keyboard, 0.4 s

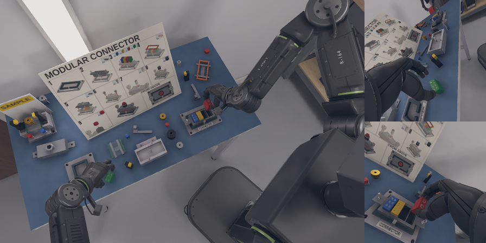R 135 772 370, -18 98 -8, -40 0 92, 29, tips 13 18 104, 20 60 106, 5 60 105, -8 35 47, -18 35 43. L -226 795 96, 0 100 0, -38 0 -93, 41, tips 13 -12 104, 20 -66 105, 5 -66 105, -8 -34 55, -18 -33 50. Base. Camera 1711, 4 94 35, 100 -4 0

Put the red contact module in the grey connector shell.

R> a2 f12 s13 q1 x15 L> x1
